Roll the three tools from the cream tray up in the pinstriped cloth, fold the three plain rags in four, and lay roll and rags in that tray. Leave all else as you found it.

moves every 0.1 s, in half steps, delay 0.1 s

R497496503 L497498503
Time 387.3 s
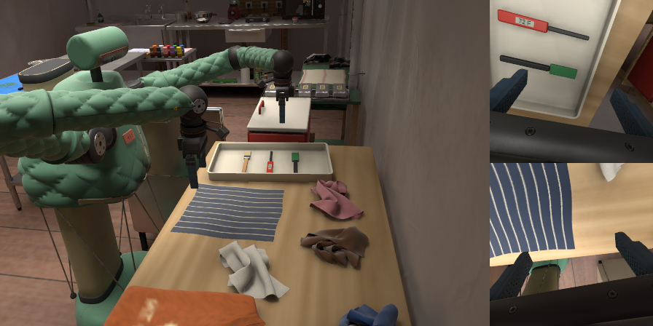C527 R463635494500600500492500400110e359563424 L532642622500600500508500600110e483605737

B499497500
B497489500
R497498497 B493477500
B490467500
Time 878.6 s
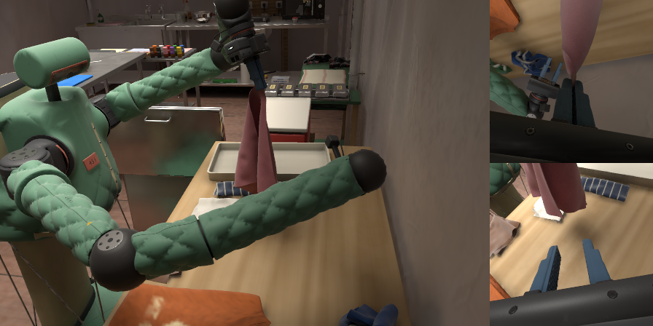C527 R533629462456559568584500555031e436623397 L509574495531591474565500576002e477577623

hold
hold
hold
hold
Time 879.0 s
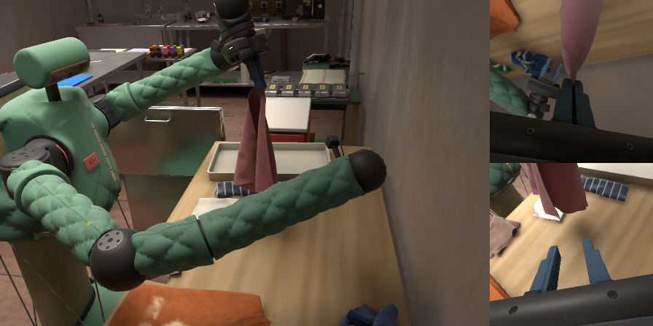C527 R533629462456559568584500555031e436623397 L509574495531591474565500576002e477577623

hold
hold
hold
hold
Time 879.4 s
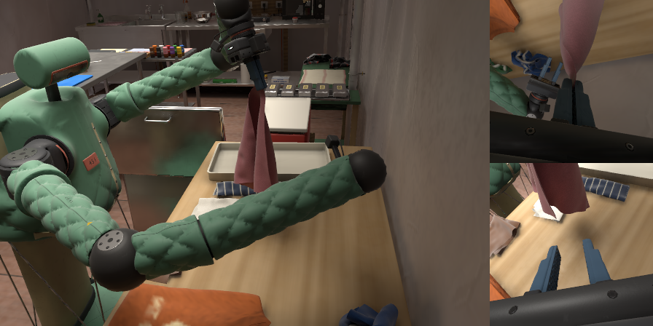C527 R533629462456559568584500555031e436623397 L509574495531591474565500576002e477577623

hold
hold
hold
hold
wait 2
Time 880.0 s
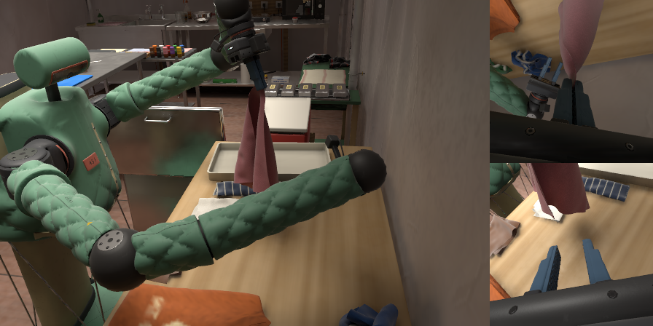C527 R533629462456559568584500555031e436623397 L509574495531591474565500576002e477577623

hold
hold
hold
hold
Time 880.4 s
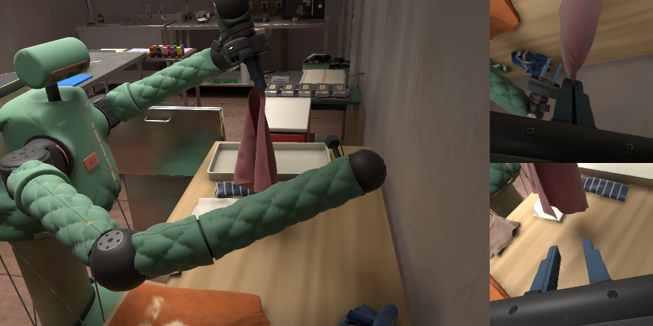C527 R533629462456559568584500555031e436623397 L509574495531591474565500576002e477577623

hold
hold
hold
hold
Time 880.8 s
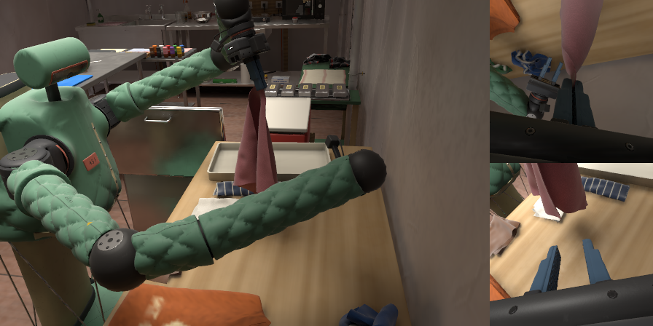C527 R533629462456559568584500555031e436623397 L509574495531591474565500576002e477577623

hold
hold
hold
hold
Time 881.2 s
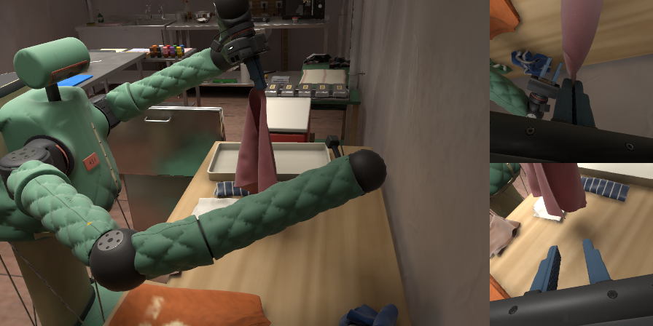C527 R533629462456559568584500555031e436623397 L509574495531591474565500576002e477577623

hold
hold
hold
hold
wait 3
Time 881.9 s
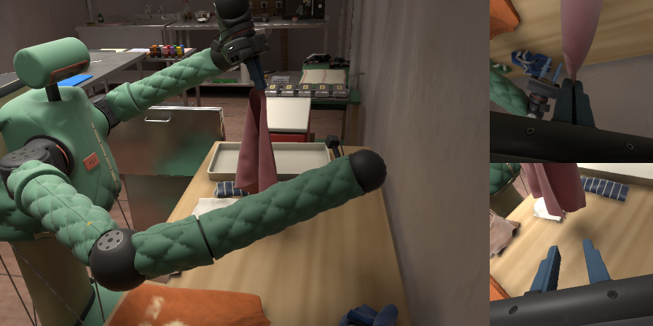C527 R533629462456559568584500555031e436623397 L509574495531591474565500576002e477577623

hold
hold
hold
hold
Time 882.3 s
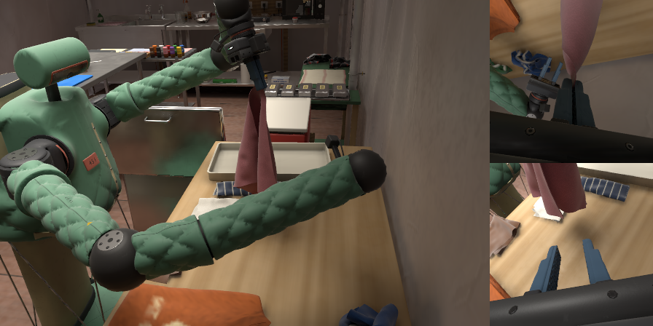C527 R533629462456559568584500555031e436623397 L509574495531591474565500576002e477577623

hold
hold
hold
hold
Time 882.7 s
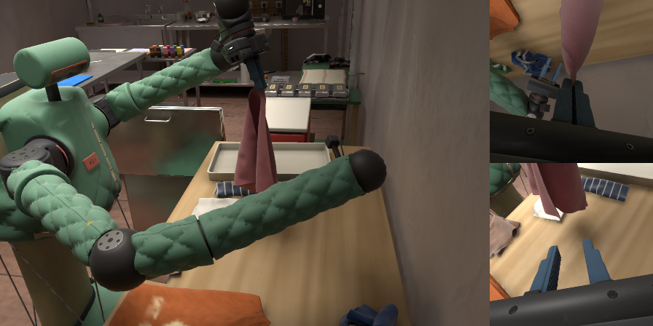C527 R533629462456559568584500555031e436623397 L509574495531591474565500576002e477577623

hold
hold
hold
hold
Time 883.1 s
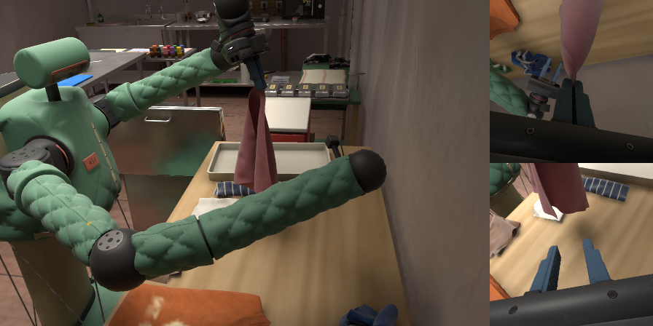C527 R533629462456559568584500555031e436623397 L509574495531591474565500576002e477577623

hold
hold
hold
hold
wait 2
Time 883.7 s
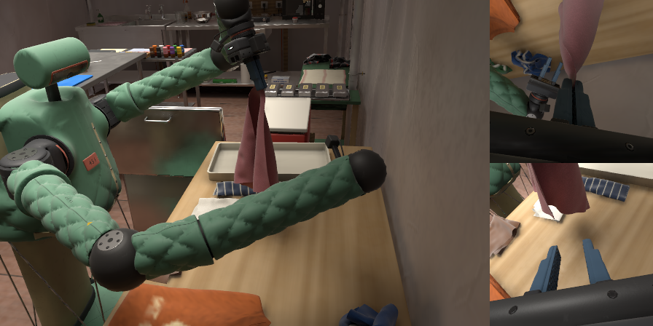C527 R533629462456559568584500555031e436623397 L509574495531591474565500576002e477577623

hold
hold
hold
hold
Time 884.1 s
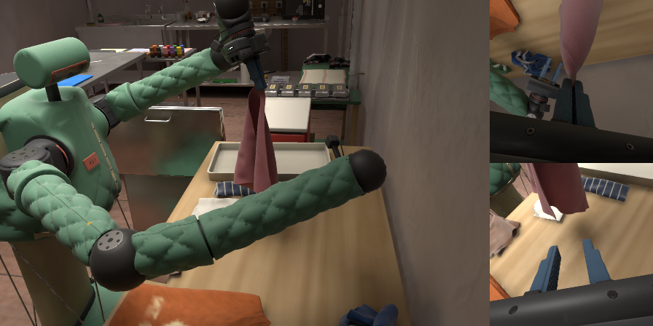C527 R533629462456559568584500555031e436623397 L509574495531591474565500576002e477577623

hold
hold
hold
hold
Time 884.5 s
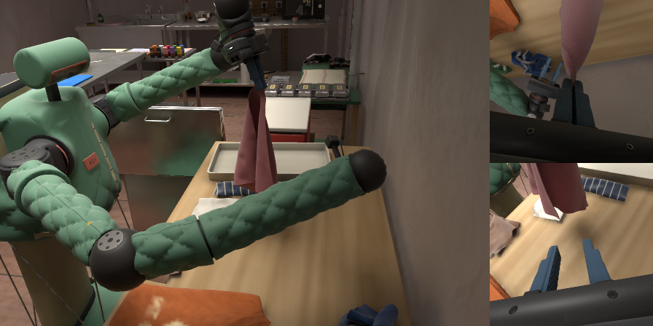C527 R533629462456559568584500555031e436623397 L509574495531591474565500576002e477577623

hold
hold
hold
hold
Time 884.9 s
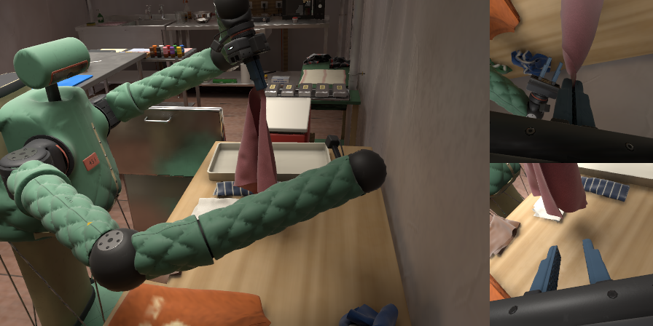C527 R533629462456559568584500555031e436623397 L509574495531591474565500576002e477577623

hold
hold
hold
hold
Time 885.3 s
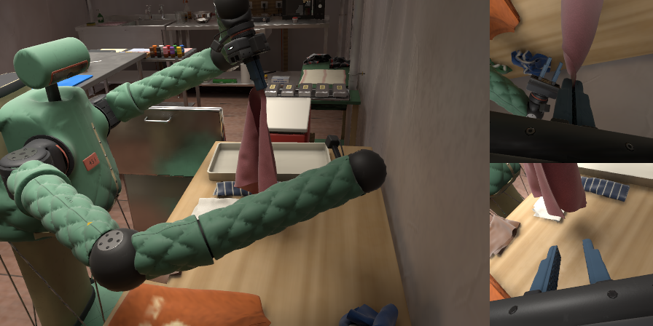C527 R533629462456559568584500555031e436623397 L509574495531591474565500576002e477577623

hold
hold
hold
hold
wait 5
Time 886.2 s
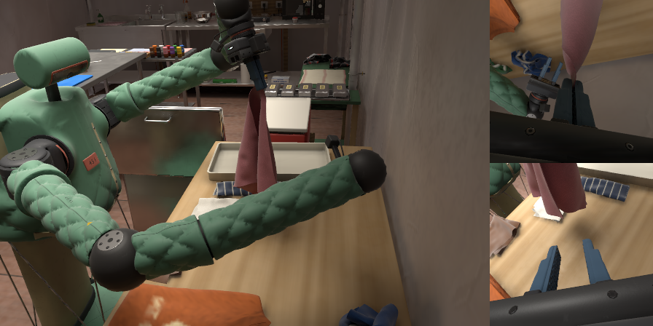C527 R533629462456559568584500555031e436623397 L509574495531591474565500576002e477577623

hold
hold
hold
hold
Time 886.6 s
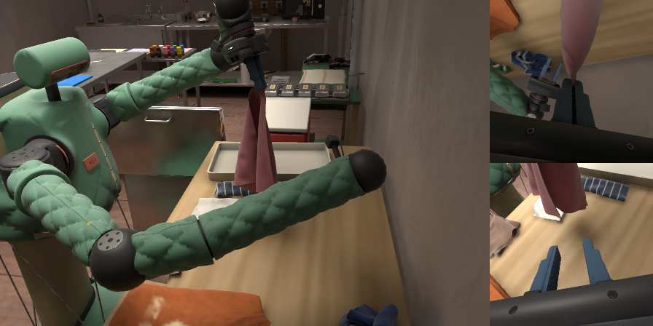C527 R533629462456559568584500555031e436623397 L509574495531591474565500576002e477577623

hold
hold
hold
hold
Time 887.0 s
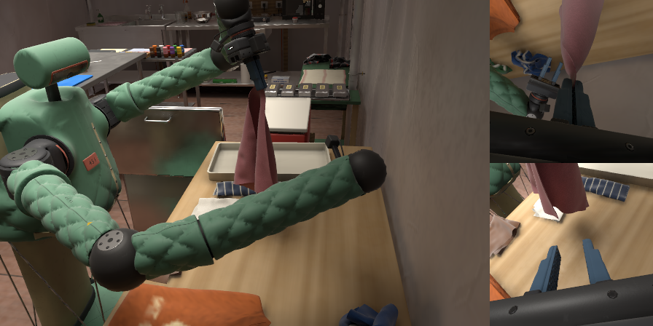C527 R533629462456559568584500555031e436623397 L509574495531591474565500576002e477577623

hold
hold
hold
hold
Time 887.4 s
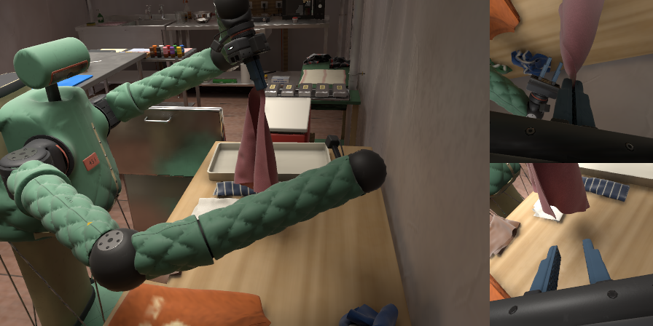C527 R533629462456559568584500555031e436623397 L509574495531591474565500576002e477577623

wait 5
R494496508500498500500
R487498513502496501506
R478504520502494501500
R470508530502490501512
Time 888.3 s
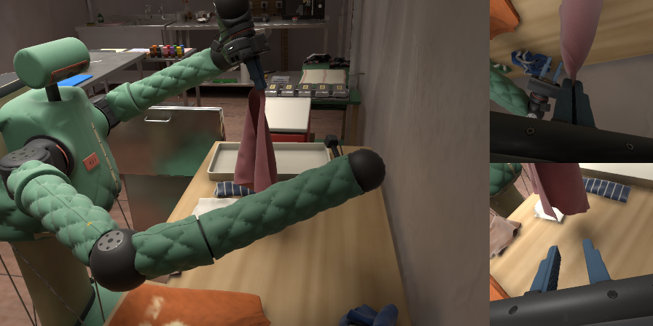C527 R531630464454558567583500556031e435624397 L509574495531591474565500576002e477577623

R464512537503486503500e508514509
R460516539503486503507e511514509 Le504506493
R458518538502486504500e509520508
R459518536503486503500e512522510
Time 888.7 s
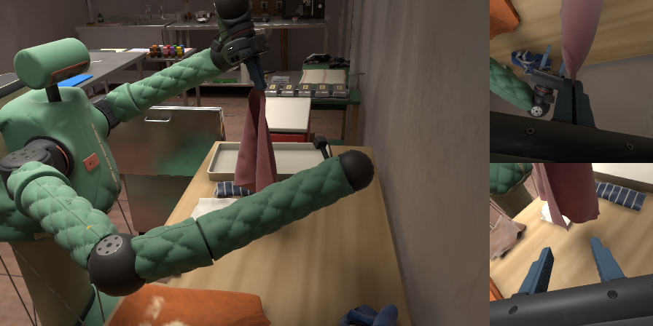C527 R524633471447556564577500564050e434626396 L509574495531591474565500576002e477576623

R461524538503490503500e508522506
R466522537
R468524536
R470522530
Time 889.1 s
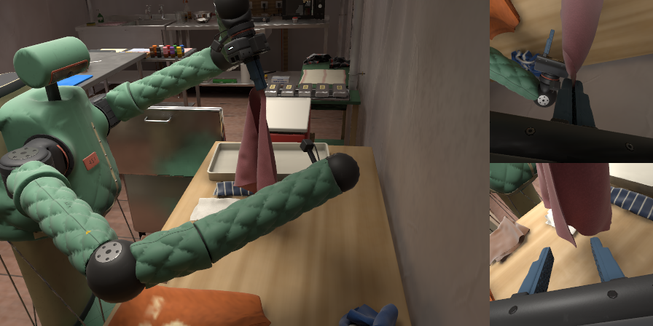C527 R517638478443554561573500568050e433628395 L509574495531591474565500576002e477576623

R481514520
R488508514
hold
hold
